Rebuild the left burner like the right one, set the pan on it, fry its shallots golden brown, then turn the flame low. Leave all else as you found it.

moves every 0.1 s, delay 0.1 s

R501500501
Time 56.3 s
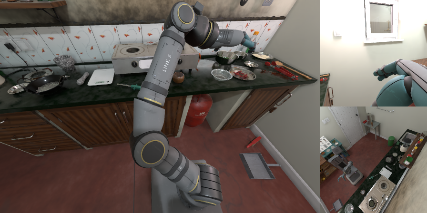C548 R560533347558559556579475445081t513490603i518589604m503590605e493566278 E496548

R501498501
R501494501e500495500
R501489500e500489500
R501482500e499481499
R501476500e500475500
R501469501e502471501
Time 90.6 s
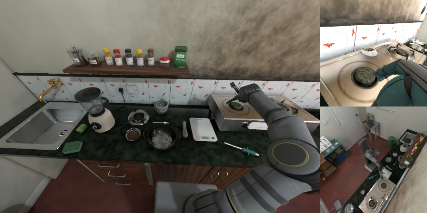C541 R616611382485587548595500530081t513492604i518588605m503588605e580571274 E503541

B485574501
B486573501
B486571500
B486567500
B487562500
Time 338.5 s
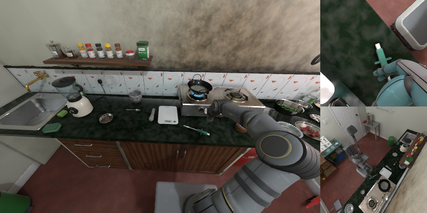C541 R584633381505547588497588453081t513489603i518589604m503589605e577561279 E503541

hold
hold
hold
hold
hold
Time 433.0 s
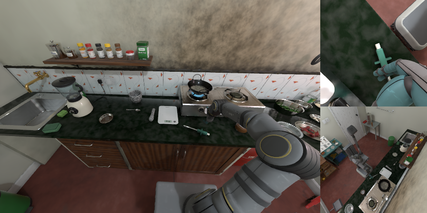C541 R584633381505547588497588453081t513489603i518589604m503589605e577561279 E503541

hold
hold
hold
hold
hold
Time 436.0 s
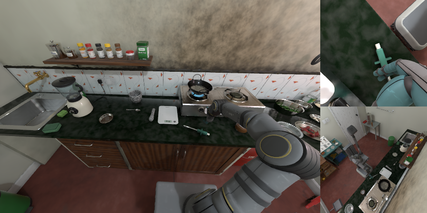C541 R584633381505547588497588453081t513489603i518589604m503589605e577561279 E503541

hold
hold
hold
hold
hold
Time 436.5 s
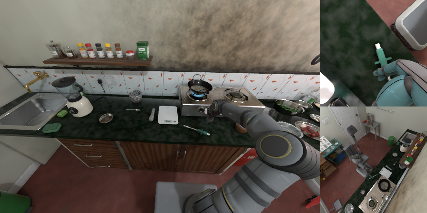C541 R584633381505547588497588453081t513489603i518589604m503589605e577561279 E503541

hold
hold
hold
hold
hold
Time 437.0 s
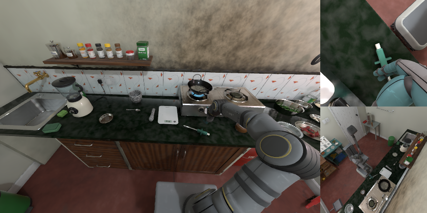C541 R584633381505547588497588453081t513489603i518589604m503589605e577561279 E503541

hold
hold
hold
hold
hold
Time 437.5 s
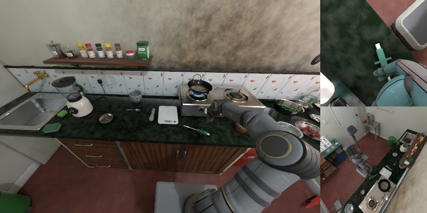C541 R584633381505547588497588453081t513489603i518589604m503589605e577561279 E503541

hold
hold
hold
hold
hold
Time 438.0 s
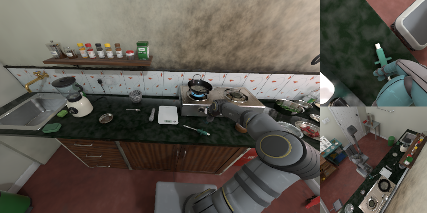C541 R584633381505547588497588453081t513489603i518589604m503589605e577561279 E503541

hold
hold
hold
hold
hold
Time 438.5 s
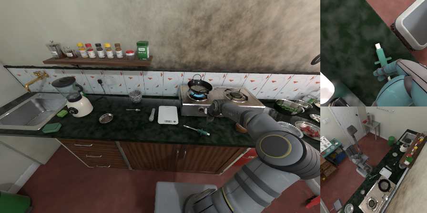C541 R584633381505547588497588453081t513489603i518589604m503589605e577561279 E503541

hold
hold
hold
hold
hold
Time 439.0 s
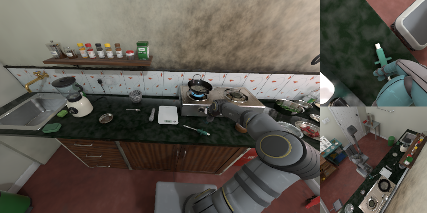C541 R584633381505547588497588453081t513489603i518589604m503589605e577561279 E503541

hold
hold
hold
hold
hold
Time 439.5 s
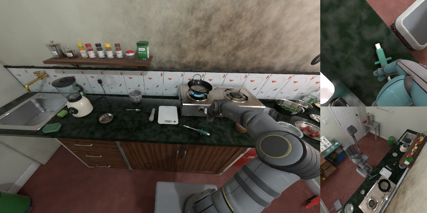C541 R584633381505547588497588453081t513489603i518589604m503589605e577561279 E503541

hold
hold
hold
hold
hold
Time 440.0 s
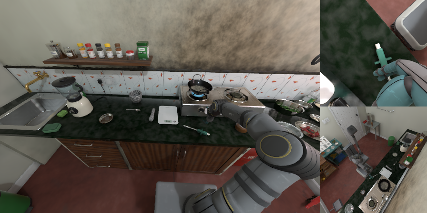C541 R584633381505547588497588453081t513489603i518589604m503589605e577561279 E503541

hold
hold
hold
hold
hold
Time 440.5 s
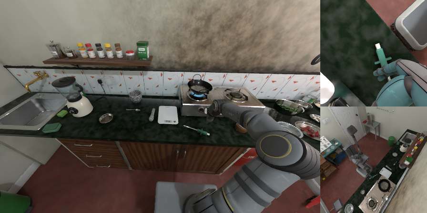C541 R584633381505547588497588453081t513489603i518589604m503589605e577561279 E503541

hold
hold
hold
hold
hold
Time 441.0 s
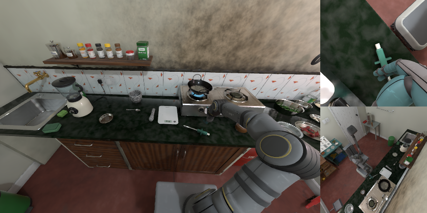C541 R584633381505547588497588453081t513489603i518589604m503589605e577561279 E503541

hold
hold
hold
hold
hold
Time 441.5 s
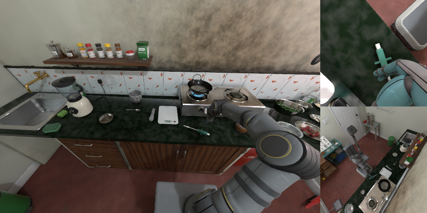C541 R584633381505547588497588453081t513489603i518589604m503589605e577561279 E503541

hold
hold
hold
hold
hold
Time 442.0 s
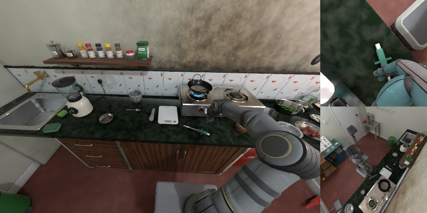C541 R584633381505547588497588453081t513489603i518589604m503589605e577561279 E503541

hold
hold
hold
hold
hold
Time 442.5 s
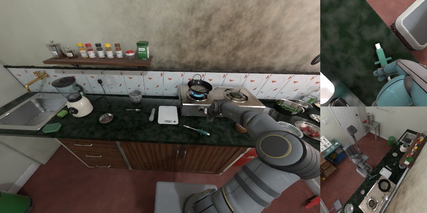C541 R584633381505547588497588453081t513489603i518589604m503589605e577561279 E503541

hold
hold
hold
hold
hold
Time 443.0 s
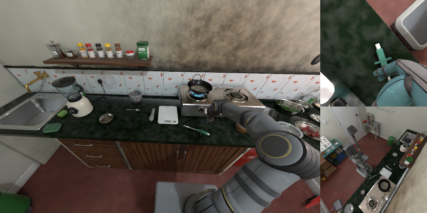C541 R584633381505547588497588453081t513489603i518589604m503589605e577561279 E503541

hold
hold
hold
hold
hold
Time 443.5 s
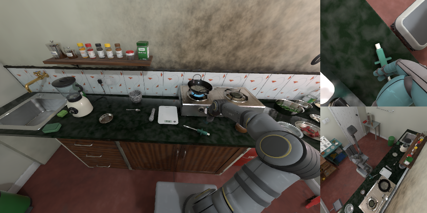C541 R584633381505547588497588453081t513489603i518589604m503589605e577561279 E503541

hold
hold
hold
hold
hold
